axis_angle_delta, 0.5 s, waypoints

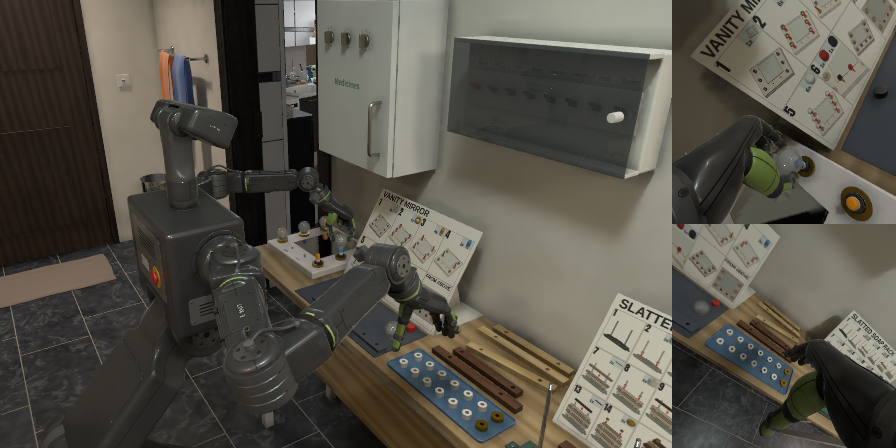R 321 -442 207, -1 0 -100, 100 -1 -1, 96, tips 15 -12 123, 21 106 124, 4 106 125, -13 107 122, -28 104 102. L 598 237 102, 0 0 -100, -85 52 0, 23, tips 15 -20 124, 15 -72 125, 7 -45 63, -11 -43 56, -22 -42 51. Base. Camera -329 -1118 831, 51 77 -38, 83 -56 0

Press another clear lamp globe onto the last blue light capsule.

right position: 0.1 0.0 0.0; rotation: -0.36 -0.70 0.61 0.8; thumb: 0.0 0.0 0.0
left position: -0.1 0.0 -2.6; rotation: 0.44 0.81 0.39 0.4; gripper: 0.8; thumb: 0.1 -1.3 -0.3; index: 0.2 1.2 -0.3; middle: 0.0 0.0 0.0; ring: 0.0 0.1 0.0; little: 0.1 0.1 0.0
base: 0.0 0.0 0.0
